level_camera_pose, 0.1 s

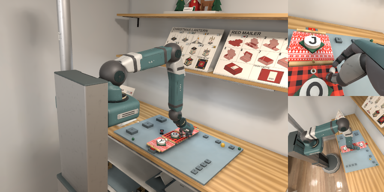R 298 650 1245, -7 93 37, 98 0 18, 11, tips 15 28 125, 15 65 126, 7 44 74. Base. Camera 1582, 2 30 95, 100 -5 0
R574662561493593537598500518011t500500500i500500500m500500500 B500500500

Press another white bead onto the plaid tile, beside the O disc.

R574663561493593537598500518006t500506500i501494500
